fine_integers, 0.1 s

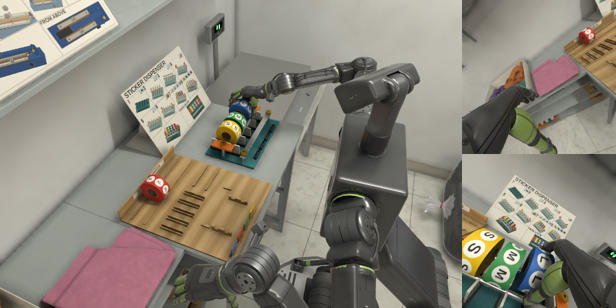R 486 -403 897, 35 8 -93, 93 -13 34, 86, tips 14 -4 125, 24 96 125, 6 98 125, -10 43 56, -22 42 51. L 310 439 1020, -1 0 -100, -100 0 1, 96, tips 15 12 123, 21 -106 124, 4 -106 125, -13 -107 122, -28 -104 102. Base. Camera 147 783 1792, 23 -70 -68, -95 -31 0
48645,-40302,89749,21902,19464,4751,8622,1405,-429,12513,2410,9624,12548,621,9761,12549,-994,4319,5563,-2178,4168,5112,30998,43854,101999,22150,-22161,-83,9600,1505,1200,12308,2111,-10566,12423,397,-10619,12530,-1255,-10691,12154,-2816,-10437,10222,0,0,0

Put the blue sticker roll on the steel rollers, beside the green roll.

48730,-40283,89818,21903,19456,4757,7134,1535,1029,12731,2268,8522,12692,608,8898,12537,-1026,4264,5572,-2139,4166,5110,31004,43851,101999,22149,-22161,-80,9600,1503,1196,12309,2112,-10564,12424,397,-10618,12530,-1257,-10691,12154,-2816,-10437,10222,21,-11,3
